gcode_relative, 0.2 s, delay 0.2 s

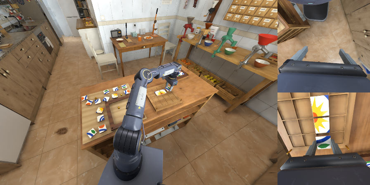R -166 -746 58, 0 0 -100, 55 -84 0, 48. L 405 183 324, 0 0 -100, 0 100 0, 110. Base. Head -79 47. Camera -14 -80 666, 13 -67 -73, -98 -20 0

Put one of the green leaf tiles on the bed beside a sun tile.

T1 G91 G1 X0.0 Y0.0 Z0.0 A0.0 B0.0 C0.0 S38.8
